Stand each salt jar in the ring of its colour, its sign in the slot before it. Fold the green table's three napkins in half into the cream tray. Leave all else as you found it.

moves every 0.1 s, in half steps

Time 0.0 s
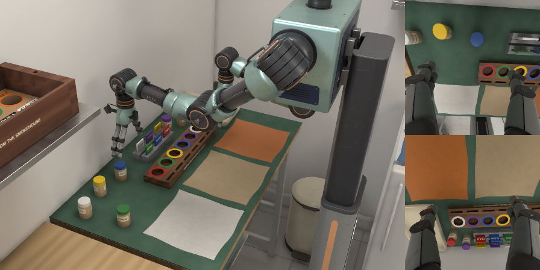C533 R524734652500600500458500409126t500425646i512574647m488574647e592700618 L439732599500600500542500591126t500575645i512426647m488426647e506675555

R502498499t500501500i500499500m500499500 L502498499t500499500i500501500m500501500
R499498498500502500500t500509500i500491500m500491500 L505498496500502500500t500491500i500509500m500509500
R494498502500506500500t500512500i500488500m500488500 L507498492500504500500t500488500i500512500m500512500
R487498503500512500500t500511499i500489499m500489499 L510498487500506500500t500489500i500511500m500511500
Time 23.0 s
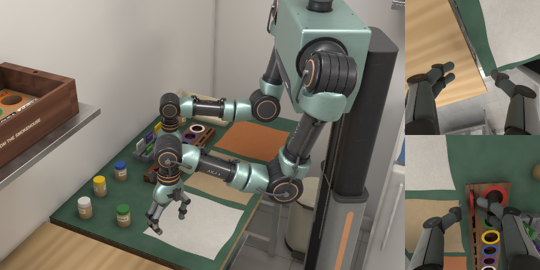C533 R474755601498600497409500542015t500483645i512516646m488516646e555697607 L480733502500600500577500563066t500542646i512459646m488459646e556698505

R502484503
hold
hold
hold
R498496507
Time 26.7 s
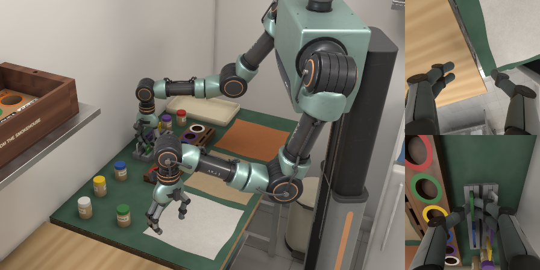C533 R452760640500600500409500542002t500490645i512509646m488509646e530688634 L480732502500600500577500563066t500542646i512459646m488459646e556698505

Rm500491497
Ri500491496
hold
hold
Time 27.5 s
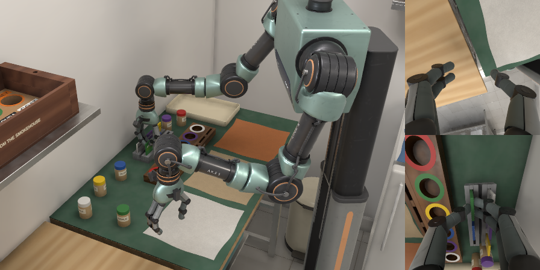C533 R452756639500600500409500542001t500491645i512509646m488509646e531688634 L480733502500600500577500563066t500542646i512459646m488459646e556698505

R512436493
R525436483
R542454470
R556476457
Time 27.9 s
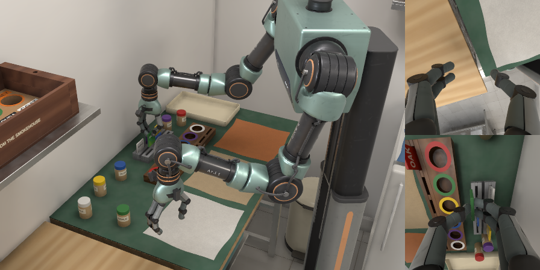C533 R456745636499600500409499542001t500491645i512509646m488509646e536691635 L480732502500600500577500563066t500542646i512459646m488459646e556698505

R565492453
R566498452
R568502450
R565502453
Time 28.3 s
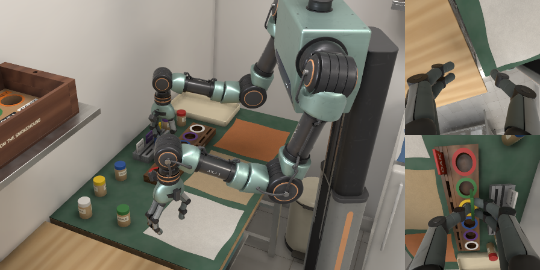C533 R469744626499600500409499542001t500491645i512509646m488509646e548696629 L480732502500600500577500563066t500542646i512459646m488459646e556698505

R563508454
R562516455
R546530468
R527542479
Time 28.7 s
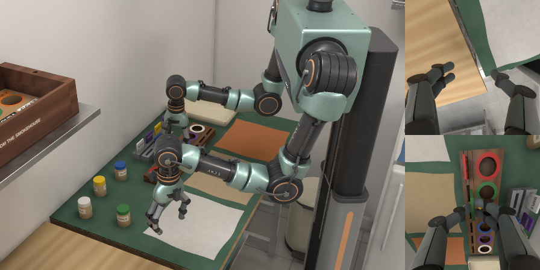C533 R480748618499600500409500542001t500491645i512509646m488509646e560699621 L480732502500600500577500563066t500542646i512459646m488459646e556698505

R511540491
R505530496
R501514502
R501504502
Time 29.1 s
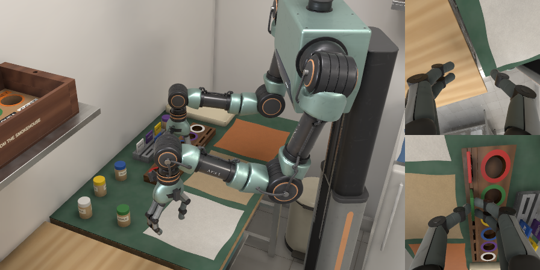C533 R481754617500600500409500542001t500491645i512509646m488509646e561700619 L480733502500600500577500563066t500542646i512459646m488459646e556698505

hold
hold
hold
R501500502
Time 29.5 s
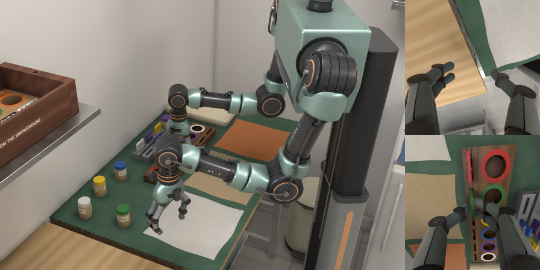C533 R481754617500600500409500542001t500491645i512509646m488509646e561700620 L480732502500600500577500563066t500542646i512459646m488459646e556698505

R500500503
R500500503t500511495m500490495
R500502500
R502504499
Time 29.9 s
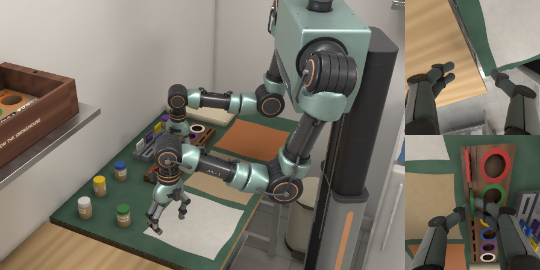C533 R481755617500600500409500542001t500491645i512509646m488508646e561699620 L480733502500600500577500563066t500542646i512459646m488459646e556698505

R502504499
R503504500
R503504500
R503506500
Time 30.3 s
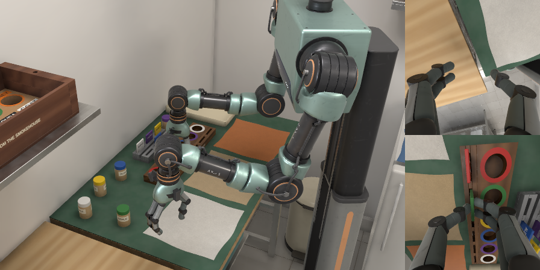C533 R481756617500600500409500542001t500491645i512509646m488508646e561700620 L480732502500600500577500563066t500542646i512459646m488459646e556698505

R503506500
R503498500
hold
hold
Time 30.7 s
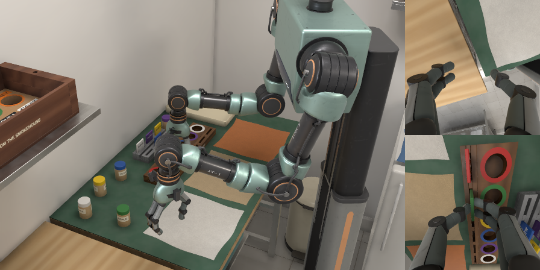C533 R481756617500600500409500542001t500491645i512509646m488508646e561700620 L480733502500600500577500563066t500542646i512459646m488459646e556698505

hold
hold
hold
hold
R502498499
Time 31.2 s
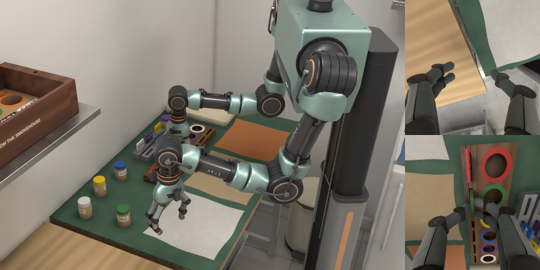C533 R481756617500600500409500542001t500491645i512509646m488508646e561700620 L480732502500600500577500563066t500542646i512459646m488459646e556698505

R502498496
hold
hold
hold
R503500500
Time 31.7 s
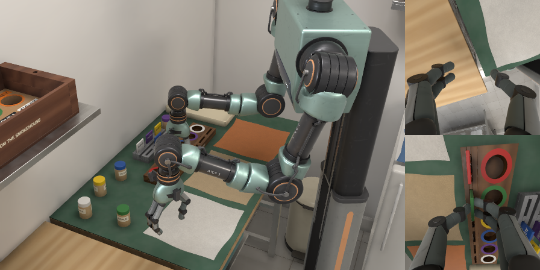C533 R481756617500600500409500542001t500491645i512509646m488508646e561700620 L480733502500600500577500563066t500542646i512459646m488459646e556698505

R503502500
R503502500
R501504502
R501506502
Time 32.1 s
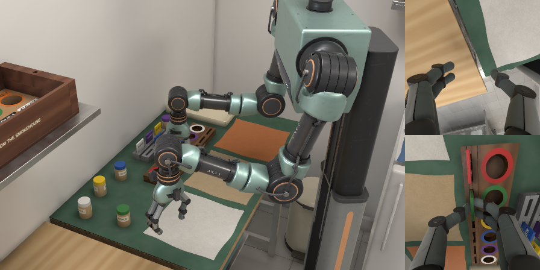C533 R481757617500600500409500542001t500491645i512509646m488508646e561700620 L480732502500600500577500563066t500542646i512459646m488459646e556698505

R503506500
R502506499
R502508499
R500506500
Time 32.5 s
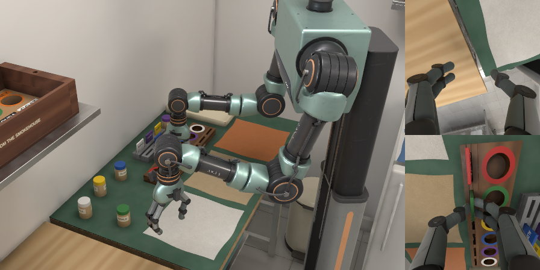C533 R481759617500600500409500542001t500491645i512509646m488508646e561700620 L480732502500600500577500563066t500542646i512459646m488459646e556698505

R503504500
R503504500
R503504500
R502504499
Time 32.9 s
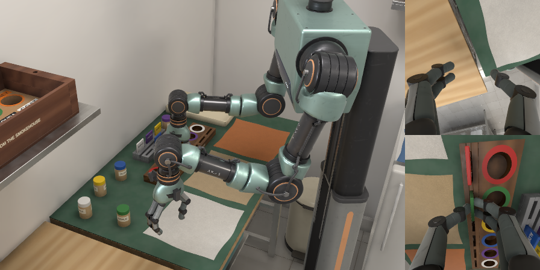C533 R481760617500600500409500542001t500491645i512509646m488508646e561700620 L480733502500600500577500563066t500542646i512459646m488459646e556698505

R500502500
R502502499
R501502502
R503504500
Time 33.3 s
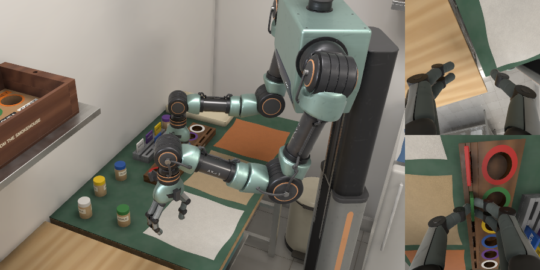C533 R481761617500600500409500542001t500491645i512509646m488508646e561699620 L480732502500600500577500563066t500542646i512459646m488459646e556698505

R503498500
hold
hold
hold
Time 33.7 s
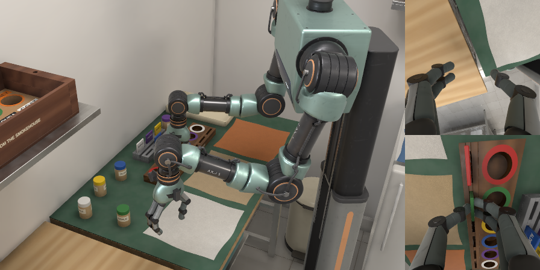C533 R481761617500600500409500542001t500491645i512509646m488508646e561700620 L480733502500600500577500563066t500542646i512459646m488459646e556698505

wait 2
Rt500510496i500493497m500493497
Rt500504498i500497499m500497499
Rt500499500i500501500m500501500
Rt500498500i500502500m500502500
Rt500497500i500503500m500503500
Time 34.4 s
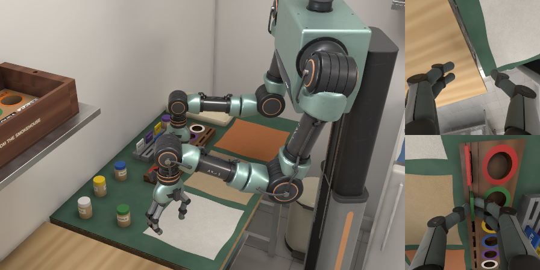C533 R481761617500600500409500542004t500489645i512510646m488510646e561700620 L480732502500600500577500563066t500542646i512459646m488459646e556698505

Rt500496500i500504500m500504500
hold
Rt500497500i500503500m500503500
Rt500498500i500502500
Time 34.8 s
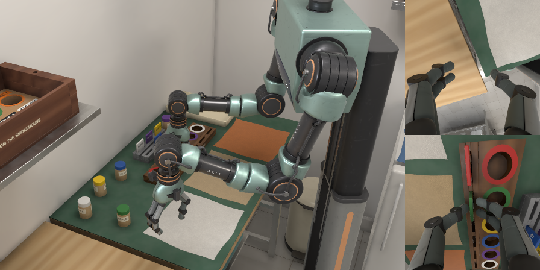C533 R481761617500600500409500542013t500484645i512514646m488514646e561700620 L480732502500600500577500563066t500542646i512459646m488459646e556698505

Rm500502500
Rt500499500i500501500
hold
hold
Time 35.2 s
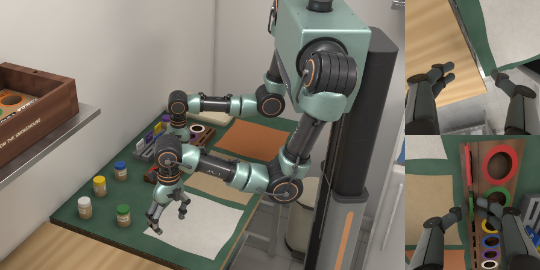C533 R481761617500600500409500542015t500483645i512515646m488516646e561700620 L480732502500600500577500563066t500542646i512459646m488459646e556698505

R503494500
R503488500
R503478500
R500470500
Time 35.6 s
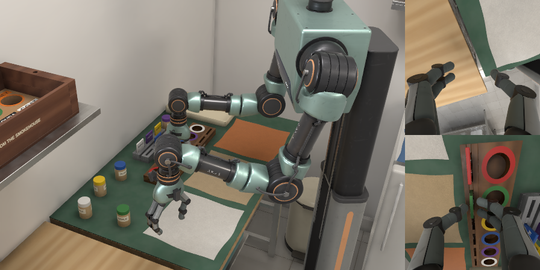C533 R481758617500600500409500542015t500483645i512516646m488516646e561700620 L480732502500600500577500563066t500542646i512459646m488459646e556698505

R500470500
R502478499
R503488500
hold
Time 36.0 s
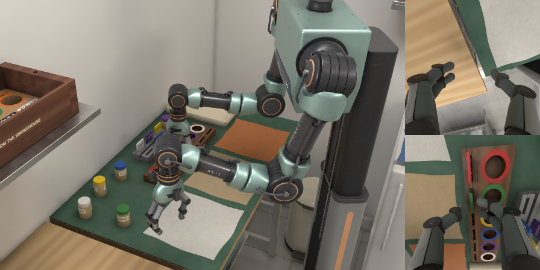C533 R481754617500600500409500542015t500483645i512516646m488516646e561700620 L480733502500600500577500563066t500542646i512459646m488459646e556698505

hold
hold
R498496507
R492494516
R483490531
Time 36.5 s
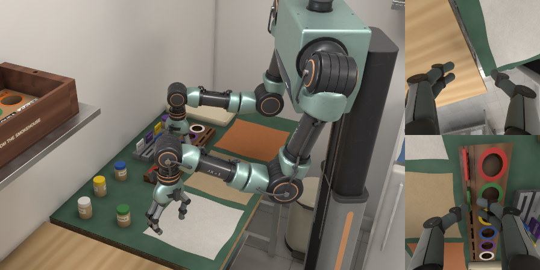C533 R480754619500600500409500542015t500483645i512516646m488516646e560699621 L480732502500600500577500563066t500542646i512459646m488459646e556698505

R478488540
R472484552
R467484558
R465484562502500499500
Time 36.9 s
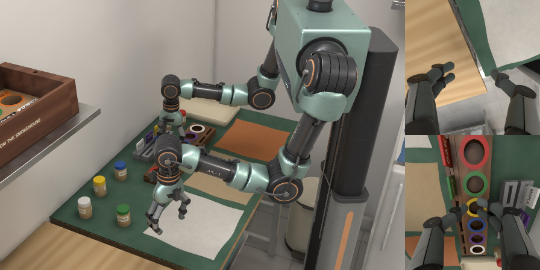C533 R474751630500600500409500542015t500483645i512516646m488516646e554698631 L480732502500600500577500563066t500542646i512459646m488459646e556698505

R466488561
R466490561
R465494562
R465496562
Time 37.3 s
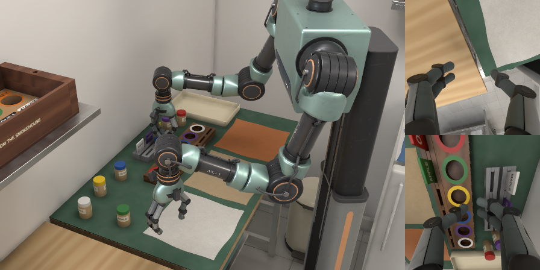C533 R466750643501600500409501542015t500483645i512516646m488516646e547694640 L480732502500600500577500563066t500542646i512459646m488459646e556698505

R463502561
R467510558
R470520553
R483534533
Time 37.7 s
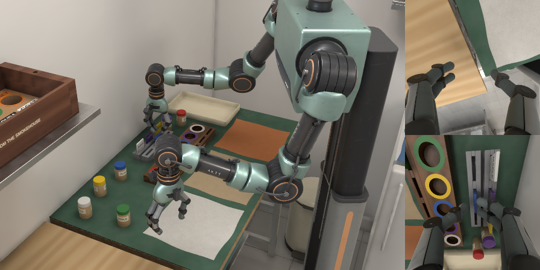C533 R459753655501600500409501542015t500483645i512516646m488516646e539689646 L480732502500600500577500563066t500542646i512459646m488459646e556698505

R493540513
R503538500
R503526498
hold
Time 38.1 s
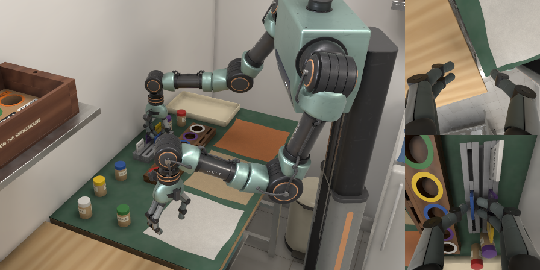C533 R459760655501600500409500542015t500483645i512516646m488516646e537688645 L480732502500600500577500563066t500542646i512459646m488459646e556698505

R502502499
hold
hold
Rt500503500i500497500m500497500
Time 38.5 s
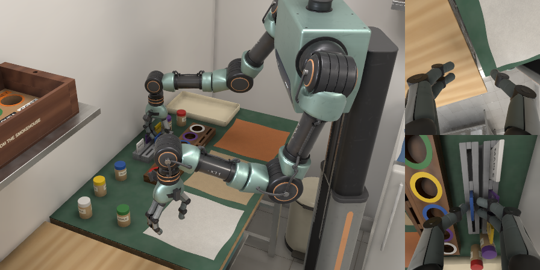C533 R459760655500600500409500542015t500483645i512515646m488516646e537689645 L480732502500600500577500563066t500542646i512459646m488459646e556698505

Rt500504500i500496500m500496500
Rt500504500i500496500
Rt500504500i500496500m500496500
Rt500504500i500496500m500496500
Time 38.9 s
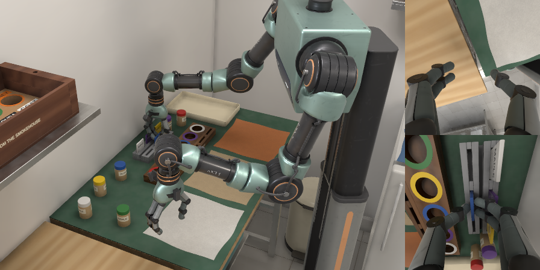C533 R459760655500600500409500542005t500488645i512511646m488511646e537689645 L480732502500600500577500563066t500542646i512459646m488459646e556698505

Rt500504500i500496500m500496500
Rt500499500i500495500m500496500
Rt500503499i500498499m500499499
Rt500508496i500495497m500496497
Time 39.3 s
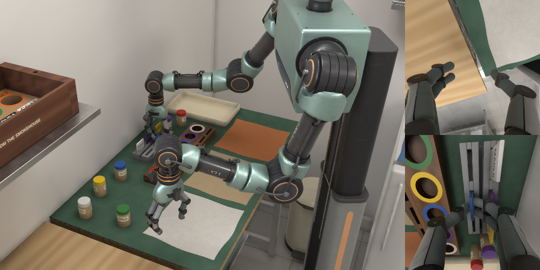C533 R459760655500600500409500542003t500489646i512509647m488509646e537689645 L480732502500600500577500563066t500542646i512459646m488459646e556698505

Rt500514493i500493496m500493496
Rt500513494i500492496m500492497
Rt500511495
hold
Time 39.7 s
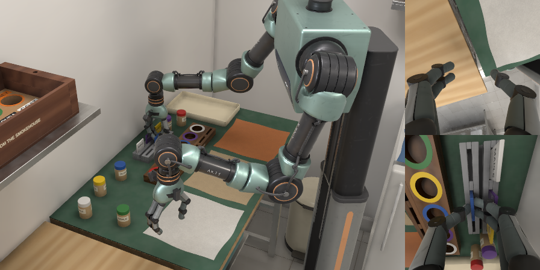C533 R459760655500600500409500542001t500491644i512509646m488509646e537689645 L480732502500600500577500563066t500542646i512459646m488459646e556698505

hold
R502488499
R502476499
R503458500
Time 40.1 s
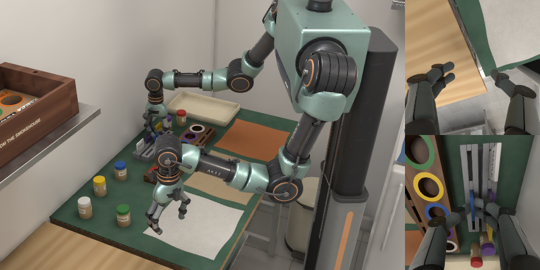C533 R459758655500600501409500542001t500491644i512509646m488509646e537689645 L480732502500600500577500563066t500542646i512459646m488459646e556698505

R504446499
R513436497
R528436494
R551454491
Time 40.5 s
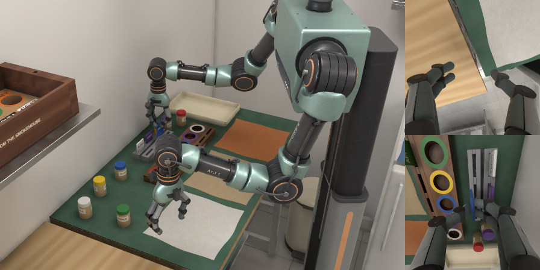C533 R461747655500600501409500542001t500491644i512509646m488509646e541689649 L480733502500600500577500563066t500542646i512459646m488459646e556698505

R567476486
R578494483
R581498484
R579500485497500500500
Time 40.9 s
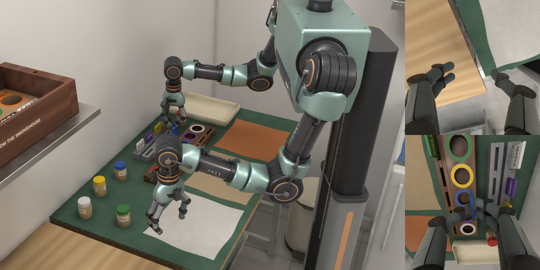C533 R476744652500600501409500542001t500491644i512509646m488509646e555691654 L480732502500600500577500563066t500542646i512459646m488459646e556698505

R579500485
R578506483
R573514484500500500500
R556528487
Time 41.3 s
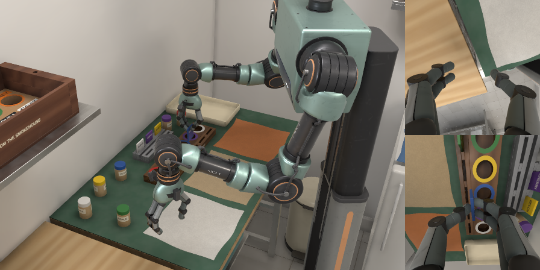C533 R493746648500600500409500542001t500491644i512509646m488509646e571691658 L480732502500600500577500563066t500542646i512459646m488459646e556698505

R532538493
R518540497
R506530498
R502516499
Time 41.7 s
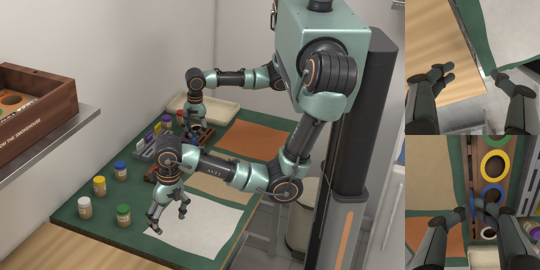C533 R496754648500600500409500542001t500491644i512509646m488509646e575692656 L480733502500600500577500563066t500542646i512459646m488459646e556698505

R500506500
R502502499
R502502499m500491496
hold
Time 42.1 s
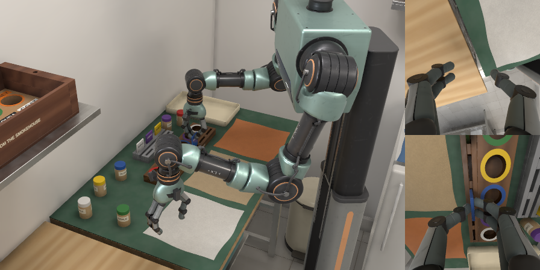C533 R496755648500600500409500542001t500491644i512509646m488509646e575692655 L480732502500600500577500563066t500542646i512459646m488459646e556698505

hold
R502498499
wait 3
R502500499
hold
R500502500
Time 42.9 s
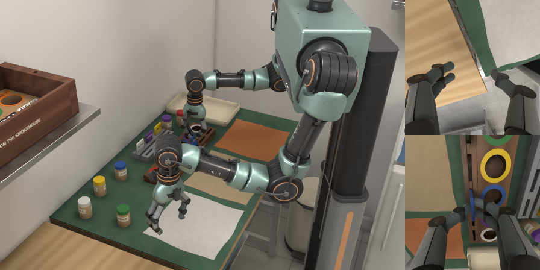C533 R496755648500600500409500542001t500491644i512509646m488509646e575692655 L480732502500600500577500563066t500542646i512459646m488459646e556698505

hold
R502502499
R502502499
R502504499
